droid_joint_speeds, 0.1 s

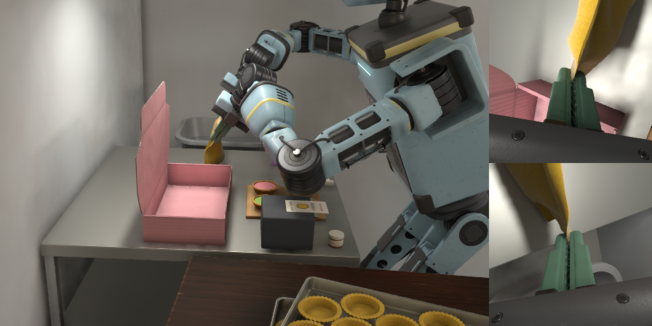R joints 118 54 -99 120 63 -61 -19, 538 -199 124, 53 19 -83, 85 -1 53, 2. L joints 82 20 -57 110 -139 93 153, 541 24 123, 51 -25 -82, -84 2 -53, 2. Torso joints 432. Base. Camera 460 1450 580, 0 -94 -35, -100 -1 3

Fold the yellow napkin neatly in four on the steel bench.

[-0.09, 0.10, -0.04, 0.18, -0.18, 0.00, 0.13, 1.00, -0.12, 0.07, -0.04, 0.16, -0.08, -0.01, 0.07, 1.00, 0.000, 0.000, 0.000, 0.00]
